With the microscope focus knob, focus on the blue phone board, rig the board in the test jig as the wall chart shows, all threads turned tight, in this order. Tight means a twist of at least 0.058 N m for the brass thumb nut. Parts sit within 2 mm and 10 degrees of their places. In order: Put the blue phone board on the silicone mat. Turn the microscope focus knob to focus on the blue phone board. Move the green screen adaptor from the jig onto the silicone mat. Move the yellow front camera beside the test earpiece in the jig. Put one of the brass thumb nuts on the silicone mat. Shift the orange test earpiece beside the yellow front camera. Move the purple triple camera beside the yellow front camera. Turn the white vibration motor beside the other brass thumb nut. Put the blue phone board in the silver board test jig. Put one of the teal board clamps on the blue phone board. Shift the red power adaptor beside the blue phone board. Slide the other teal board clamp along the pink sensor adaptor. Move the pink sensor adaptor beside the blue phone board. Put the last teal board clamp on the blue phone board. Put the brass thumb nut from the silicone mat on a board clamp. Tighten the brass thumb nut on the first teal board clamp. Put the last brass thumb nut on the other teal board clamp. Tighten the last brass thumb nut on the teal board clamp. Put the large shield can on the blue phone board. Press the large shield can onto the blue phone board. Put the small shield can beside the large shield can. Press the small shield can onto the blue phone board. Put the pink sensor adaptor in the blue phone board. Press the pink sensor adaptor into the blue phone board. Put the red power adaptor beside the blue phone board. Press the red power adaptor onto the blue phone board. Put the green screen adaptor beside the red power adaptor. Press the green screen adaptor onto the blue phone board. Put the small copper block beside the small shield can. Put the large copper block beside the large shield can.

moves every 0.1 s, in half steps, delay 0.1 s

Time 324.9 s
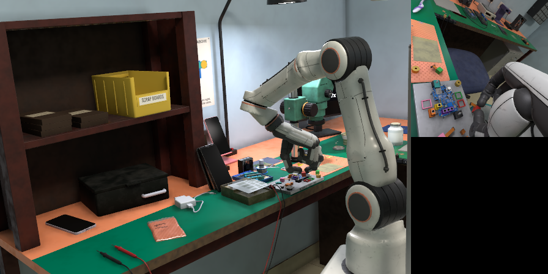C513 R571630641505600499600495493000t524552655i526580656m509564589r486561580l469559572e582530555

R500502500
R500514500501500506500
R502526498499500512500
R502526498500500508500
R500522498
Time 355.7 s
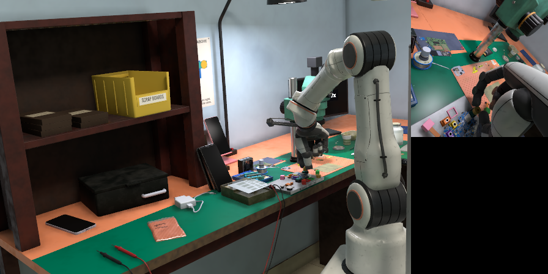C513 R578635669504600503531496595000t512555655i536576658m509563599r486560588l469557579e592527543

Rt506502499i497498498
Rt507501499i496498498
Rt508501498i495498497
Rt508502498i495497497
Rt507503498i495497497
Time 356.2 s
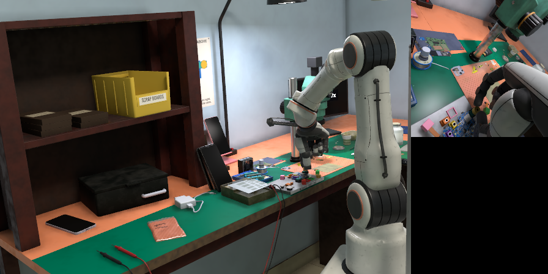C513 R579635669504600503532496595000t518552656i532579659m509563599r486560588l469557579e592527543

Rt506503499
hold
Rt503498500i499501500
Rt503495500i499504500
Rt501495500i499505500
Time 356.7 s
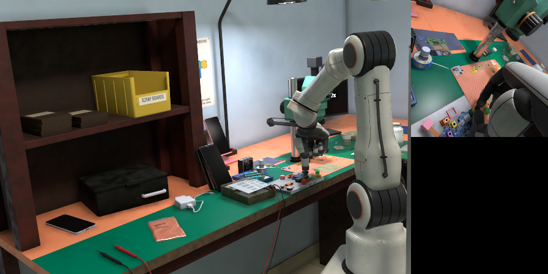C513 R579635669504600503532496595000t524551656i526580657m509563599r486560588l469557579e592527543

Rt496497500i503503500
Rt490501500i508499500
Rt487505500i511496500
Rt489506500i509494500
Rt496506499i504494499
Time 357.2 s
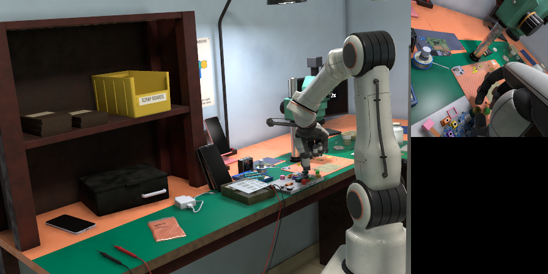C513 R578635669504600503531496595003t515548656i534582658m509563599r486560588l469557579e592527543

Rt502506499i499494499
Rt505506499i496494499
Rt505504500i496496499
hold
Rt505502499i496498498
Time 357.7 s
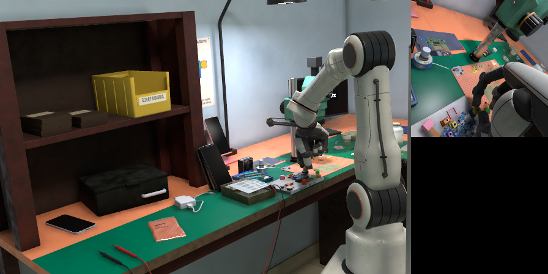C513 R578634669504600503531496595000t513555656i536576658m509563599r486560588l469557579e592527543

Rt506501498
Rt507501498i495498497
Rt507502498i495498497
Rt507502498i495497497
Rt507503498i496496498
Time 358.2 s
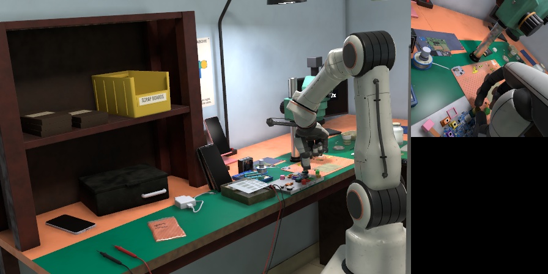C513 R578635669504600503531496595000t519552656i530580658m509563599r486560588l469557579e592527543

Ri498496498
Rt503499500i499500500
Rt502496500i500503500
Rt501495500i499505500
Rt497496500i501504500
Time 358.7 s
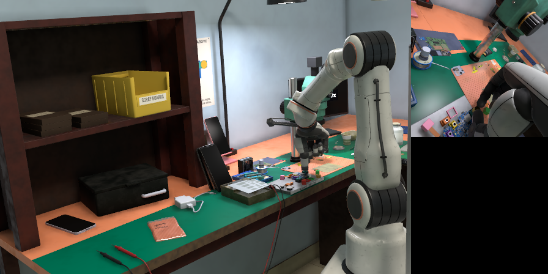C513 R578635669504600503531496595001t525550655i526581658m509563599r486560588l469557579e592527543

Rt492499500i506501500
Rt488503500i511497500
Rt488506500i511494500
Rt494506500i506494499
Rt500506500i500494499
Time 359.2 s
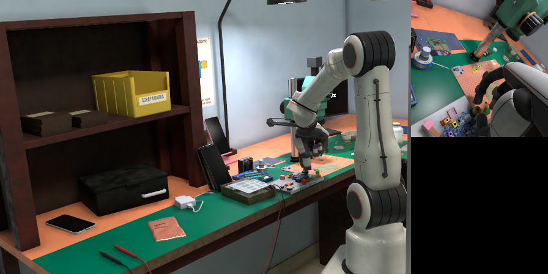C513 R578635669504600503531496595002t513549655i537581658m509563599r486560588l469557579e592527543

Rt504506499i496494498
Rt505506499i496495499
Rt504503499i497497499
Rt505502499i497497499
Rt505502498i496498498
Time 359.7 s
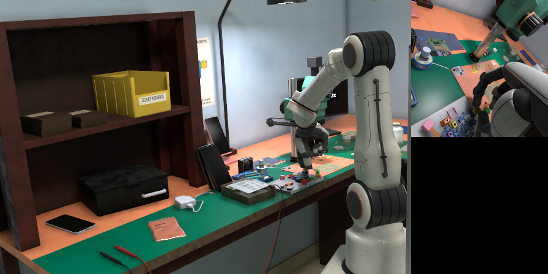C513 R578634669504600503531496595000t513555656i536576658m509563599r486560588l469557579e592527543

Rt507502498i496498498
Rt507502498i495498497
Rt507502498i495498497
Rt507503498i495497498
Rt506503498
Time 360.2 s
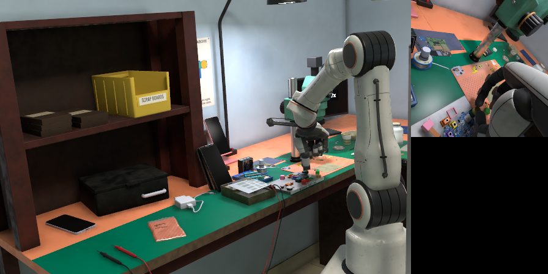C513 R578635669504600503531496595000t520551656i529580658m509563599r486560588l469557579e592527543

hold
Rt502498500i500502500
Rt502495500i500505500
Rt500495500
R500500500t494497500i504502500
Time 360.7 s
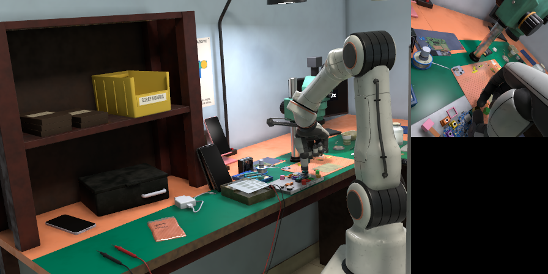C513 R578635669504600503531496595002t526549655i526582658m509563599r486560588l469557579e592527543

Rt489502500i509498500
Rt487505500i511495500
Rt491506500i508494500
Rt497506500i502494499
Rt503506499i498494498
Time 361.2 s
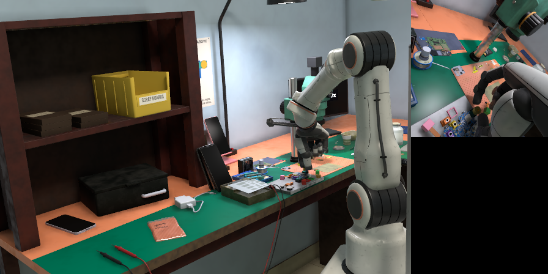C513 R578635669504600503531496595000t511551655i538580658m509563599r486560588l469557579e592527543

Rt505506499i496494498
Rt505503499i497497499
Ri497498499
Rt505502499i496498499
Rt506502498i496498498
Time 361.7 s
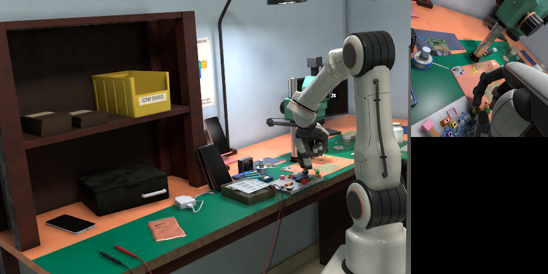C513 R578635669504600503531496595000t514554656i535576658m509563599r486560588l469557579e592527543

Rt507502498i496498498
Rt507502498i495498497
Rt508502498i495497498
Rt507503498i496497498
Rt506504498
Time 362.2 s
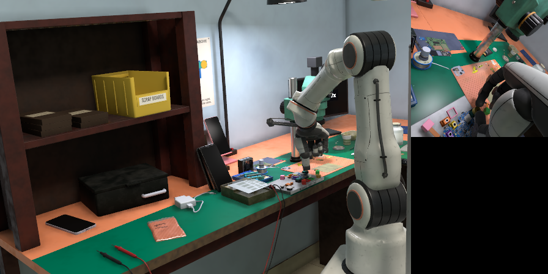C513 R578635669504600503531496595000t521551656i528580658m509563599r486560588l469557579e592527543

Rt502499500i499501500
Rt502496500i500504500
Rt501495500i499505500
Rt497496500i502504500
Rt491500500i507500500
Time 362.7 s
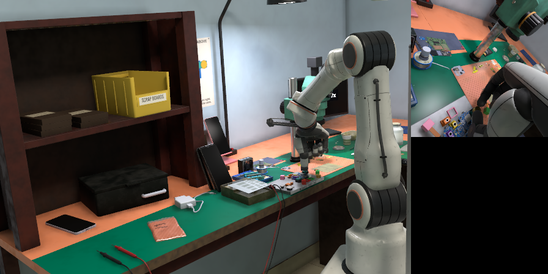C513 R578635669504600503531496595005t526547655i525583658m509563599r486560588l469557579e592527543

Rt487504500i511496500
Rt489506500i511494500
Rt495506499i505494499
Rt501506499i499494499
Rt504506499i495494498
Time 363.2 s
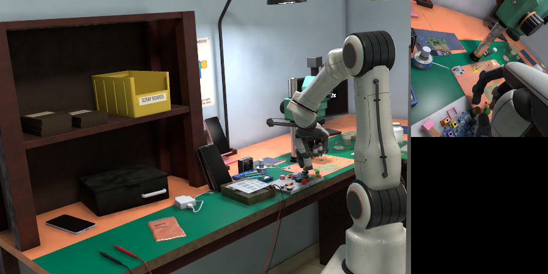C513 R578635669504600503531496595000t511552655i539579657m509563599r486560588l469557579e592527543

Rt505504500i496496499
hold
Rt505502499i497497498
Rt506502499i497498498
Rt507501499i496498498
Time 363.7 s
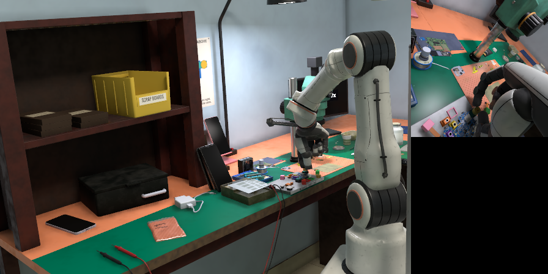C513 R578635669504600503531496595000t514554656i535577658m509563599r486560588l469557579e592527543

Rt507502498i495498497
Rt507502498i494497497
Rt507503498i495497498
Rt507504498
Rt504500500i499500500
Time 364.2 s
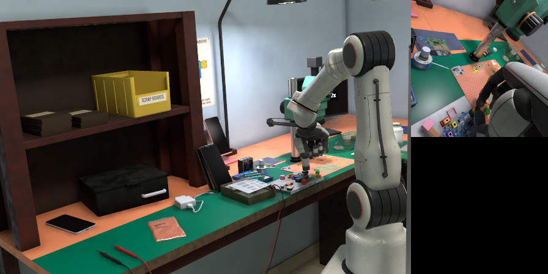C513 R578635669504600503531496595000t522551656i527580658m509563599r486560588l469557579e592527543

Rt502497500i500503500
Rt501495500i499505500
Rt498495500i500504500
Rt493498500i505501500
Rt489503500i511498500
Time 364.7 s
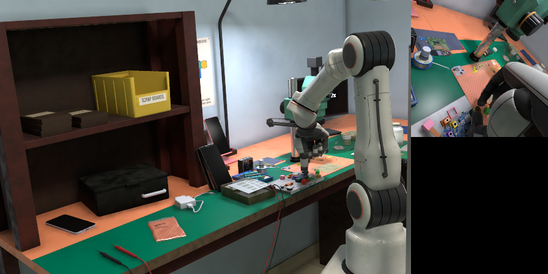C513 R578635669504600503531496595006t525546656i525584658m509563599r486560588l469557579e592527543

Rt488506500i512495500
Rt492507499i507494499
Rt499506499i501494499
Rt503506499i496494499
Rt505505499i496494499
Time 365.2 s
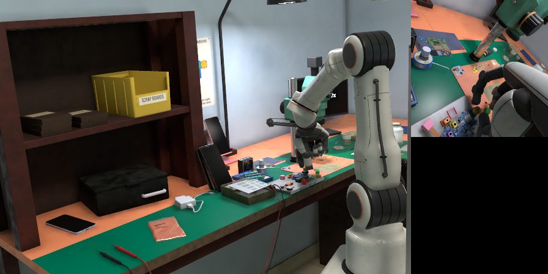C513 R578635669504600503531496595000t511553655i538578657m509563599r486560588l469557579e592527543

Rt504503500i497497499
Rt505502499
Rt505502499i496498498
Rt507501499i496498498
Rt507502498i495498497
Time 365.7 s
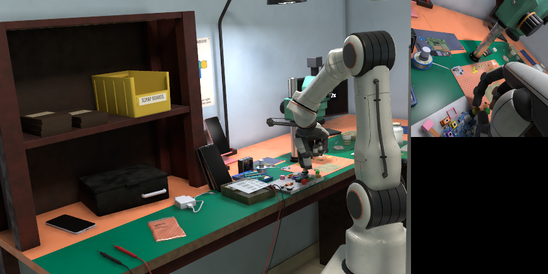C513 R578635669504600503531496595000t514554656i535577658m509563599r486560588l469557579e592527543

Rt508502498i495498497
Rt507502498i495497498
Rt507503498
hold
Rt503499500i499501500
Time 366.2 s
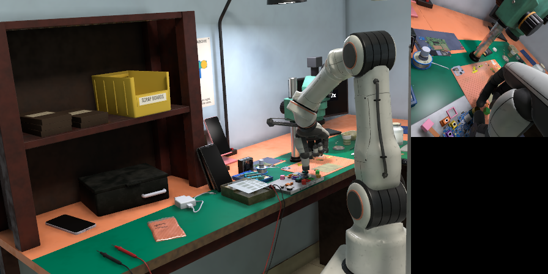C513 R579635669504600503532496595000t523551656i527580658m509563599r486560588l469557579e592527543

Rt502496500i499505500
Rt500495500
Rt495497500i503503500
Rt490501500i508499500
Rt487505500i511496500
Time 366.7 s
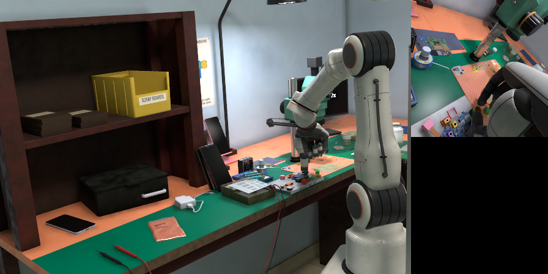C513 R578635669504600503531496595006t524546656i526584658m509563599r486560588l469557579e592527543

Rt490506500i510494500
Rt496506499i504494499
Rt502506499i498494499
Rt505506499i495494498
Rt505504500i496496499
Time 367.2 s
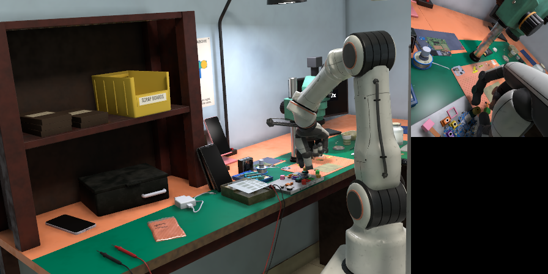C513 R578635669504600503531496595000t512554655i538576657m509563599r486560588l469557579e592527543

Rt505502500
Rt505502499i497497498
Rt506501498i496498497
Rt507501498i495498497
Rt507502498i495498497
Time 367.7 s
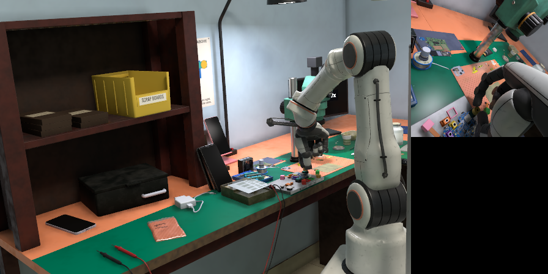C513 R578635669504600503531496595000t515553656i534578658m509563599r486560588l469557579e592527543

Rt507502499i495497498
Rt507503498i496497498
Rt506504498
Rt503500500i499500500
Rt502497500i500503500
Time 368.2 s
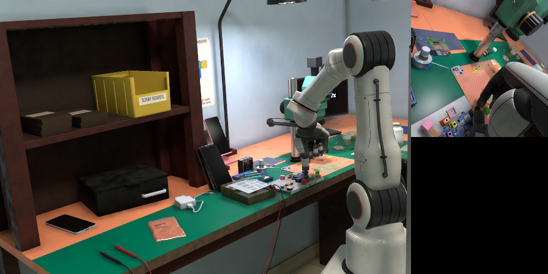C513 R579635669504600503532496595000t523551656i526580658m509563599r486560588l469557579e592527543

Rt502495500i500505500
Rt498496500i501504500
Rt492499500i506501500
Rt488503500i511497500
Rt488506500i511494500
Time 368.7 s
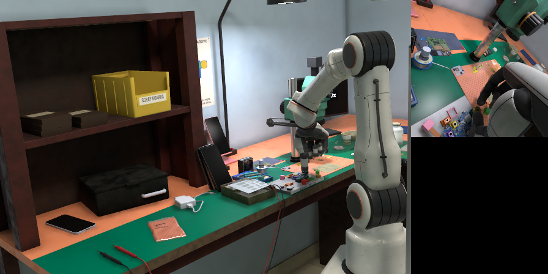C513 R578635669504600503531496595006t522546656i528584658m509563599r486560588l469557579e592527543

Rt494506499i506494499
Rt500506499i500495499
Rt504506499i496494499
Rt505505499i496495499
Rt504503500i497497499
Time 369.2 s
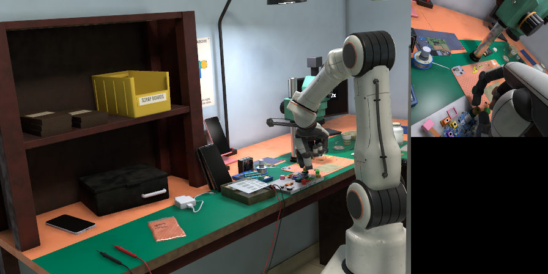C513 R578635669504600503531496595000t513555655i537576657m509563599r486560588l469557579e592527543

Rt505502499i497497498
Rt506502499i496498498
Rt507502499i495498498
Rt507502498i495498497
Rt507502498i495497497
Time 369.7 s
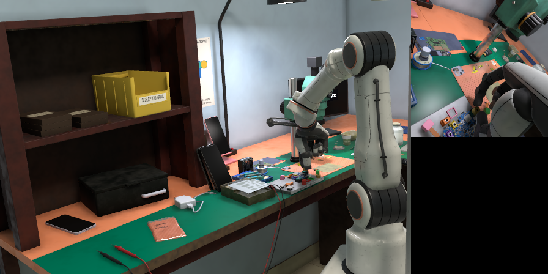C513 R578635669504600503531496595000t517553656i533578659m509563599r486560588l469557579e592527543

Rt507502498i496497497
Ri497497498
Rt505504498
Rt502498500i499502500
Rt502495500i500505500
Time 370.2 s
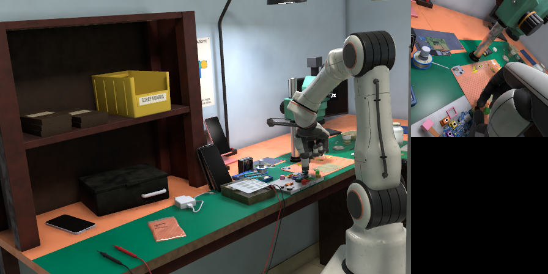C513 R579635669504600503532496595000t524551656i526580658m509563599r486560588l469557579e592527543

Rt500495500
Rt495497500i504502500
Rt489502500i509498500
Rt487505500i511495500
Rt491507500i508494500
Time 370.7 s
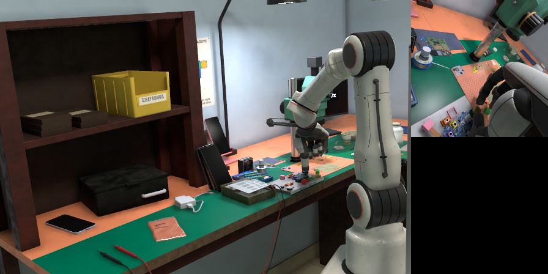C513 R578635669504600503531496595006t519546656i531584658m509563599r486560588l469557579e592527543

Rt497506499i502495499
Rt503506499i498494499
Rt505506499i496494499
Rt505503500i497496499
Ri497497498
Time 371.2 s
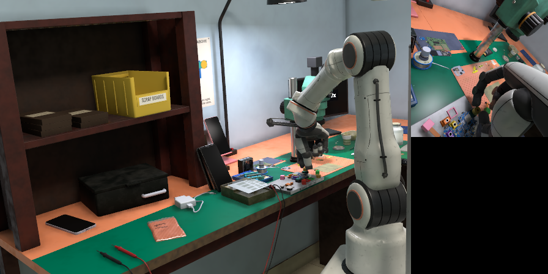C513 R578635669504600503531496595000t513555655i536576658m509563599r486560588l469557579e592527543

Rt505502499i496498498
Rt507501499i496498498
Rt507501498i495498497
Rt508502498i495497497
Rt507502498i495497497
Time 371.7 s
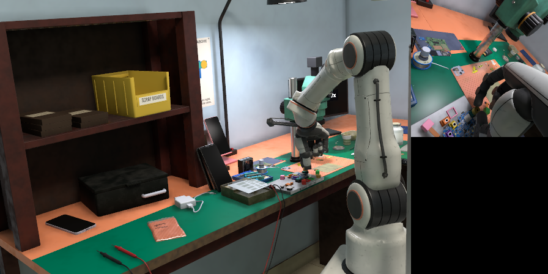C513 R579635669504600503532496595000t517552656i532579659m509563599r486560588l469557579e592527543

Rt507503499
hold
Rt503499500i499501500
R498500500t502496500i499504500
Rt502495500i499505500
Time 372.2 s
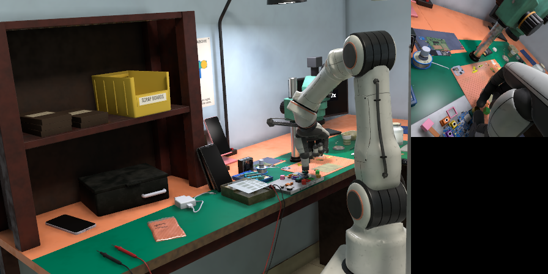C513 R579635669504600503531496595000t524551656i526580658m509563599r486560588l469557579e592527543

Rt497496500i502504500
Rt491500500i507500500
Rt487504500i511496500
Rt489506500i510494500
Rt495506499i505494499
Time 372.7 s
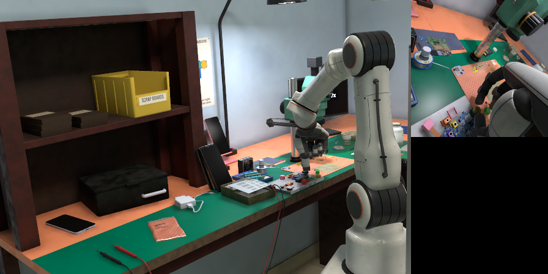C513 R578635669504600503531496595004t516548656i533583658m509563599r486560588l469557579e592527543

Rt501506499i499494499
Rt505506499i496494499
Rt505504500i496496499
hold
Rt505503499i497497498
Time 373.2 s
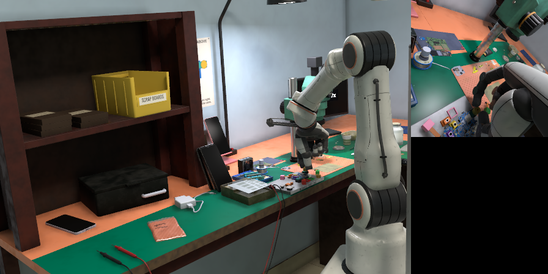C513 R578635669504600503531496595000t513555656i536576658m509563599r486560588l469557579e592527543

Rt506502499i497498498
Rt507502498i496498497
Rt508502498i495498498
Rt507502498i494497498
Rt507503498i495497498
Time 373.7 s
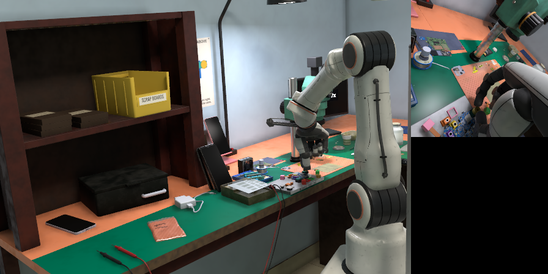C513 R578635669504600503531496595000t519552656i531579658m509563599r486560588l469557579e592527543

Rt505503498
Rt503499499i499500499
Rt502497499i499503499
Rt501495500i499505500
Rt499496500i501504500
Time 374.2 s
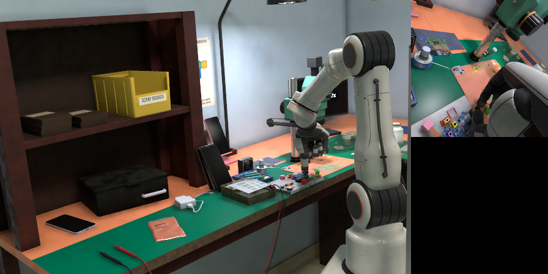C513 R578635669504600503531496595001t525550655i526580657m509563599r486560588l469557579e592527543

Rt493499500i505501500
Rt489503500i510498500
Rt488505500i511495500
Rt492506500i507494500
Rt498506499i501494499
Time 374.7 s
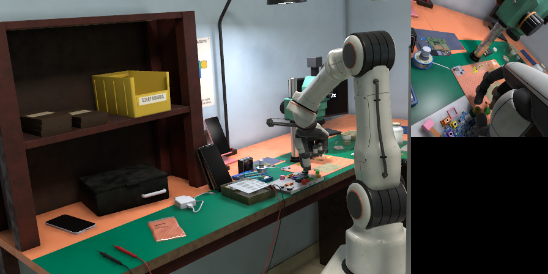C513 R578635669504600503531496595002t514549655i536582658m509563599r486560588l469557579e592527543

Rt503506499i497494498
Rt505506499i496495498
Rt504503500i497497499
Rt505502500
Rt506502499i497498498
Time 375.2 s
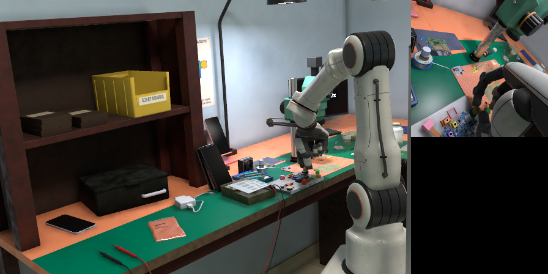C513 R578635669504600503531496595000t513555655i536576657m509563599r486560588l469557579e592527543

Rt507501499i496498498
Rt508501498i495498498
Rt507502498i494498498
Rt507503498i495497498
Rt506504498i497497498
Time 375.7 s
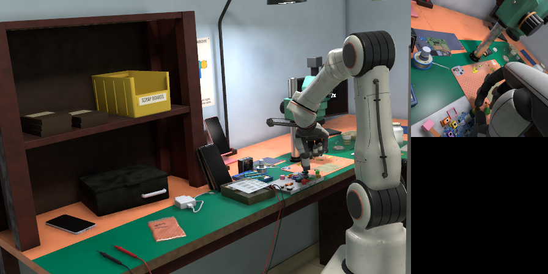C513 R578635669504600503531496595000t520551656i530579658m509563599r486560588l469557579e592527543

Rt505504498
Rt502498500i499501500
Rt501495500i499504500
Ri499505500
Rt495497500i503503500
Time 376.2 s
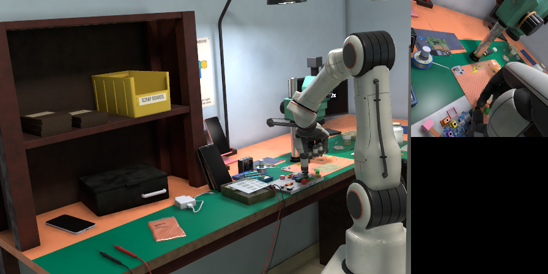C513 R578635669504600503531496595002t526549656i526581658m509563599r486560588l469557579e592527543

Rt490501500i508499500
Rt487504500i511496500
Rt490506499i510494499
Rt496506499i504494499
Rt502506500i498494499
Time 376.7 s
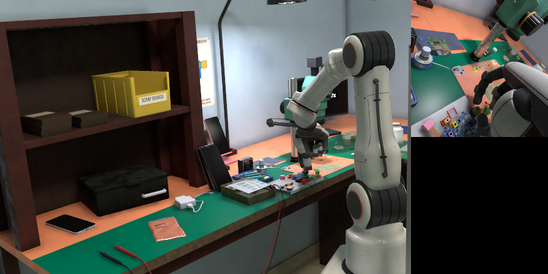C513 R578635669504600503531496595000t512550655i538580658m509563599r486560588l469557579e592527543

Rt505506500i495494499
Rt505504500
Ri497497499
Rt505502498i497498498
Rt506502498i496498497
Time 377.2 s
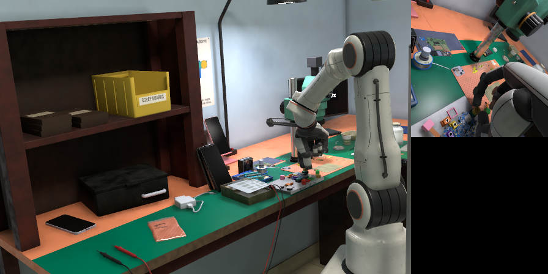C513 R578635669504600503531496595000t513555656i535576658m509563599r486560588l469557579e592527543

Rt507502498i496498497
Rt507502498i495498497
Rt507502498i495497498
Rt507503498i496497498
Rt506504498
